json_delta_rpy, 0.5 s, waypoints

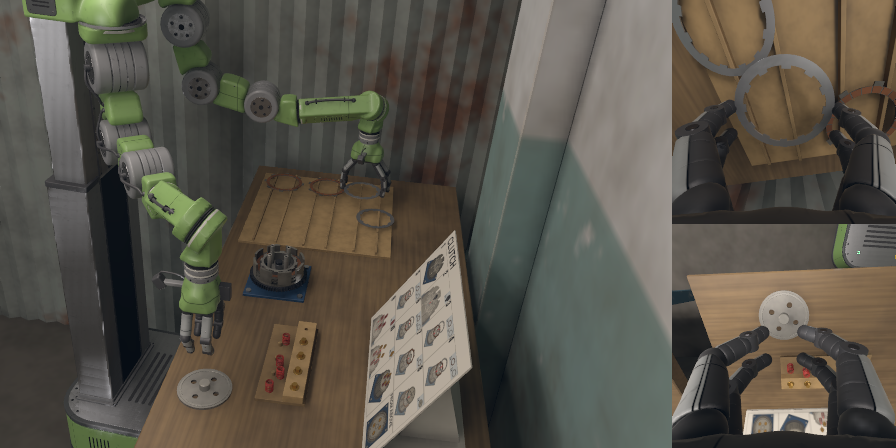R 403 -571 123, 0 0 -100, -8 100 0, 31, tips 18 -24 147, 18 23 146, -18 23 146, -18 -23 146. L 592 288 49, 1 0 -100, -99 14 -1, 105, tips 18 61 148, 18 -60 148, -18 -66 147, -18 66 147. Base. Camera 762 -1493 975, -12 85 -51, 98 18 8

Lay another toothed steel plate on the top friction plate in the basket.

{"right": {"position": {"x": 0.0, "y": -0.4, "z": -0.3}, "rotation": {"roll": 0.1, "pitch": 0.0, "yaw": 0.0}, "index": {"index_x": 0.0, "index_y": 0.3, "index_z": 0.1}, "middle": {"middle_x": 0.0, "middle_y": 0.3, "middle_z": 0.1}, "ring": {"ring_x": 0.0, "ring_y": -0.3, "ring_z": 0.1}}, "left": {"position": {"x": -56.6, "y": -196.9, "z": 27.0}, "rotation": {"roll": -0.1, "pitch": 0.4, "yaw": -13.6}, "grip": 0.72, "thumb": {"thumb_x": 0.0, "thumb_y": -3.4, "thumb_z": 0.2}, "index": {"index_x": 0.0, "index_y": 6.3, "index_z": 1.0}, "middle": {"middle_x": 0.0, "middle_y": 0.0, "middle_z": 0.2}, "ring": {"ring_x": 0.0, "ring_y": 0.0, "ring_z": 0.2}}, "base": {"forward": -0.1, "left": 0.1, "turn_left": 0.0}}
